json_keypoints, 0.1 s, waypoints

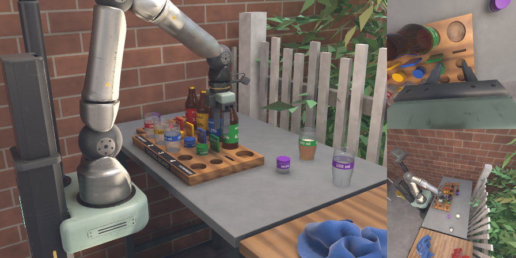R 428 -6 127, 2 0 -100, -10 -99 0, 50. Base. Camera -235 -1000 522, 47 83 -32, 86 -50 -3
{"arm": {"points": [425.6, -5.5, 247.1, 431.5, 29.1, 127.1, 424.3, -41.0, 127.2]}, "base": [0.0, 0.0, 0.000]}

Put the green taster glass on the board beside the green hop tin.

{"arm": {"points": [477.5, -46.8, 271.0, 492.0, -6.8, 151.1, 473.7, -89.6, 151.2]}}
